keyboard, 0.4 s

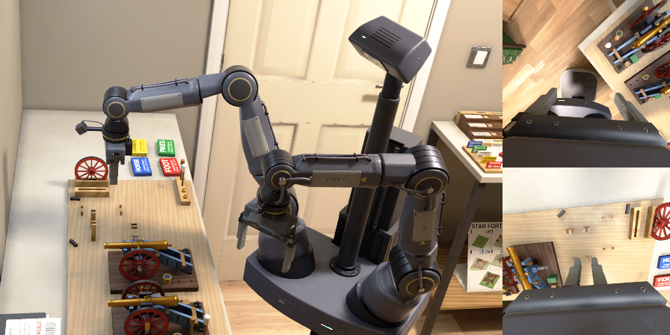R -229 1030 1613, 0 100 0, -21 0 98, 19. L 163 957 1254, 0 100 0, -84 0 55, 110. Base. Camera 1208, 7 50 86, 99 -14 0

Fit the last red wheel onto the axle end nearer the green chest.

R> a39 f4 w84 z3
